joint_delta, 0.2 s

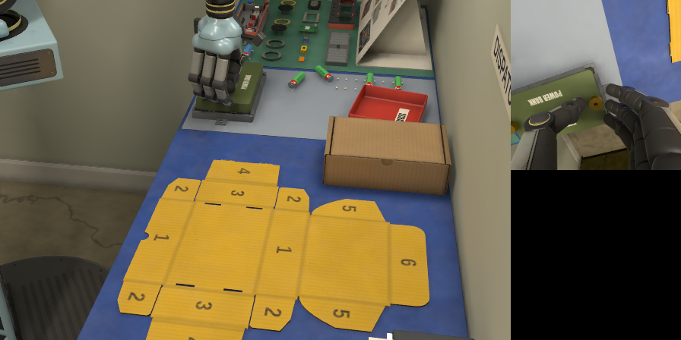R joints -23 37 -37 133 56 27 84, 513 -75 891, 0 1 -100, -82 -58 0, 32, tips 0 -29 176, 30 25 178, 0 26 178, -30 26 178. Torso joints 551. Base. Camera 14 -1348 1610, 34 75 -57, 91 -41 0

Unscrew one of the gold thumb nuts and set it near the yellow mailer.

R457523448502557529715501t500499500i500500500m500501500r500499500 B500500500
